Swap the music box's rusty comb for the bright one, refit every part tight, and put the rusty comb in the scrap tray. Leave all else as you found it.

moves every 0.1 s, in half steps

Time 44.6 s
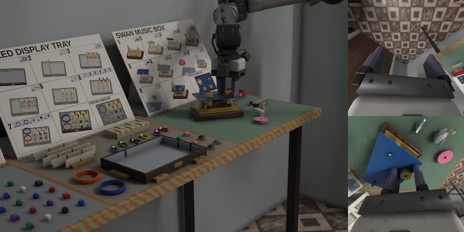C517 R539602639500600500587500450035e551541718 L674565607500600500401500513094e755528617

R500502500500550500500e500496498
R500500500500592500500
R500498500500612500500
R500500500500614500500
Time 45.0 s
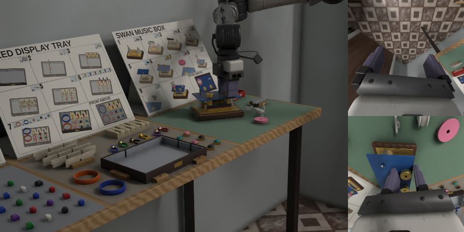C517 R539602639500600500546500411035e551541718 L674565607500600500401500513094e755528617

R500500500500614500500
R500500500500614500500
R500500500500614500500
R500500500500614500500
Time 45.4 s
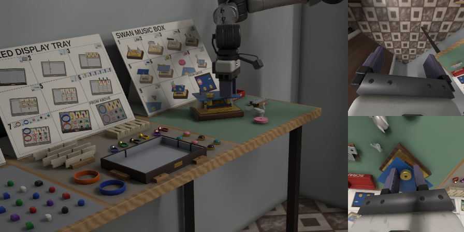C517 R539602639500600500452500412035e551541718 L674565607500600500401500513094e755528617

R500500500500616500500
R500500500500616500500e499498496
R500500500500614500500
R500500500500614500500
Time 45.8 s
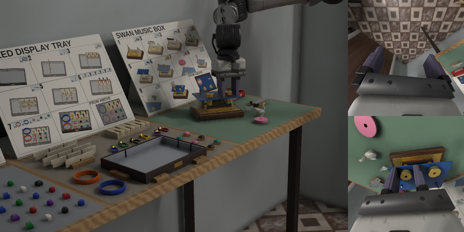C517 R539602639500600500402500481035e551541718 L674565607500600500401500513094e755528617

R500500500500614500500
R500500500500614500500
R500500500500614500500
R500500500500614500500
